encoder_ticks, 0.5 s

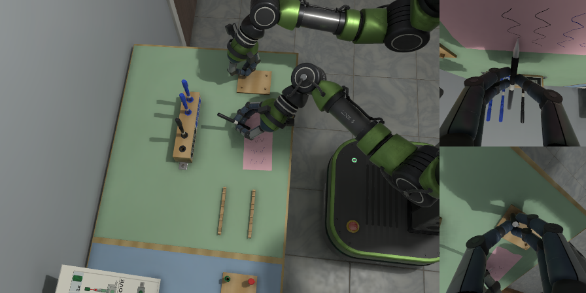R joints 1 11 91 27 -71 137, 585 -181 39, 0 0 -100, -77 -64 0, 0, tips 0 -8 145, 12 14 147, -12 3 144. L joints -43 10 81 -59 -91 -30, 575 -8 48, 74 0 -67, 0 100 0, 5, tips 0 11 145, 12 -11 147, -12 -11 146. Torso joints 655. Base. Camera 481 443 1145, 12 -32 -94, -99 -12 -9
2058,2168,3079,2352,1243,3608,0,0,-8,145,12,14,147,-12,3,144,1564,2159,2969,1373,1012,1704,5,0,11,145,12,-11,147,-12,-11,146,655,0,0,2048

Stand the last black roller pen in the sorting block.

2058,2167,3080,2352,1243,3608,0,0,0,142,12,2,143,-12,2,144,1582,2166,2963,1374,1027,1695,0,0,1,141,12,-1,143,-12,-1,142,655,0,0,2048
